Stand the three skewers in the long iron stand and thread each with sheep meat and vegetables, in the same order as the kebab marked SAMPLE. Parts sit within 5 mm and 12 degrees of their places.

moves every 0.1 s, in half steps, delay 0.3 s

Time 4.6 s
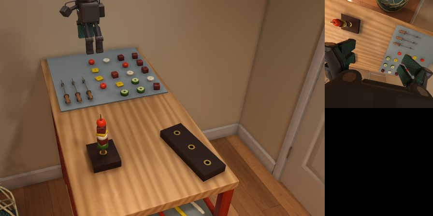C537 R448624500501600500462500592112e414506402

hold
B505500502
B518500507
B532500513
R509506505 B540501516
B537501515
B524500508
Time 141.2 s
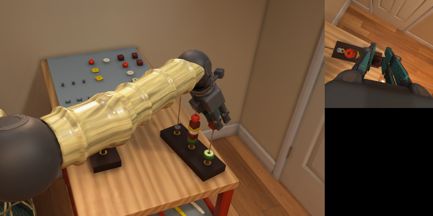C537 R549655445543586528555499416025e456587332

R498558499e509518506
R497538501
R497522501
R497508501
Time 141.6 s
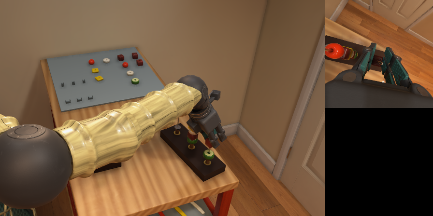C537 R549672445543586528555499417025e459592333

hold
R499500502
hold
R499500502500500500526
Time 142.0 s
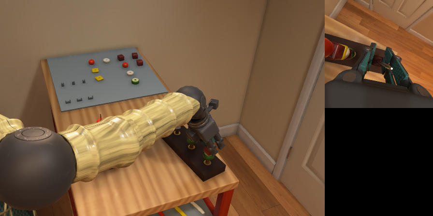C537 R549677445543586528555499417025e459593333

hold
hold
hold
R498496499
R494480498
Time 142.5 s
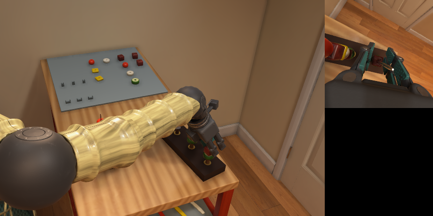C537 R549677445543586528555500417051e459593334

R490458494
R482428491
R476404490
R471396501
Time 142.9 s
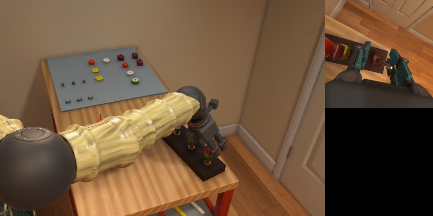C537 R548675445543586528555500417052e458592332

R470398516
R461412542
R454426565
R449448583e523464540
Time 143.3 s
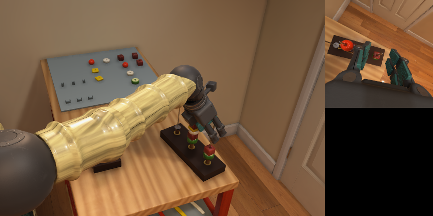C537 R542652444543586528555500416052e453587327

R450468592
R449484598
R449494598
R448502600
